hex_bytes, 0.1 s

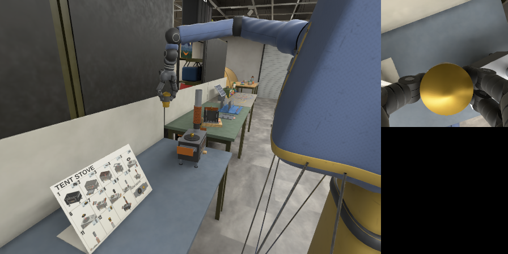R -147 232 1179, -12 99 12, 72 1 69, 38, tips 0 -31 176, 15 30 178, -15 30 178. Base. Camera 721, 2 34 94, 100 -5 0

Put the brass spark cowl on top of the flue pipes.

80E91A752800800800D83800800800800800800800800800800800800
